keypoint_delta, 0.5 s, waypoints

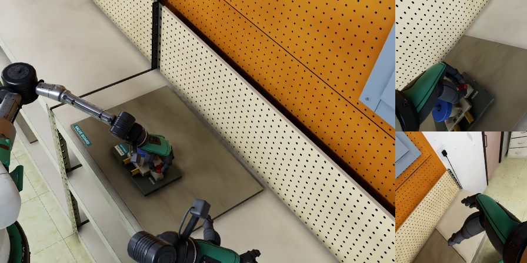R 134 827 470, 29 56 78, 82 28 -50, 96, tips 15 -12 123, 21 106 124, 4 106 125, -13 107 122, -28 104 102. L -22 1178 901, -1 100 -1, -97 -1 -26, 12, tips 15 -33 124, 21 -60 125, 1 -60 124, -10 -43 56, -22 -42 51. Base. Camera 1261, 6 74 67, 100 -8 0

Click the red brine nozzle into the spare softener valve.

R502500501500500500500500499 L499518504509500503487500497t506460478i499521491m504518491r500500500l501501501 B500500500
